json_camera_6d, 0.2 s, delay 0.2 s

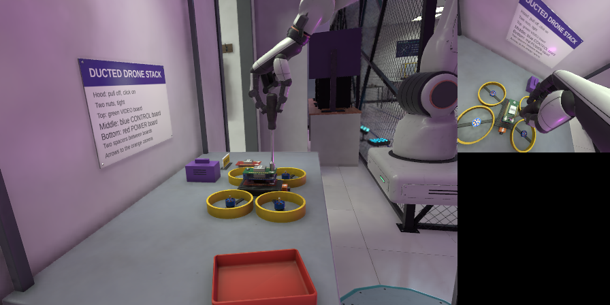R 127 -138 806, 9 96 25, -88 -4 47, 23, tips 22 42 177, 34 85 178, 9 88 178, -14 60 80, -31 59 72. Base. Camera 1215, -8 -97 -25
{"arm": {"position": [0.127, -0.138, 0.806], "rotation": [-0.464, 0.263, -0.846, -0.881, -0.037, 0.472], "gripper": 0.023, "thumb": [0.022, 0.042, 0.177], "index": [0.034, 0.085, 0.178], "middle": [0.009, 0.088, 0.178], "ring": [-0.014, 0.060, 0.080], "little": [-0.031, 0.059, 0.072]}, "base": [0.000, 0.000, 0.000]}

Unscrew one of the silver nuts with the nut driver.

{"arm": {"position": [0.126, -0.140, 0.807], "rotation": [-0.140, 0.254, -0.957, -0.988, 0.033, 0.153], "gripper": 0.008, "thumb": [0.023, 0.060, 0.172], "index": [0.033, 0.077, 0.175], "middle": [0.009, 0.079, 0.174], "ring": [-0.014, 0.061, 0.079], "little": [-0.030, 0.059, 0.072]}, "base": [0.000, 0.000, 0.000]}
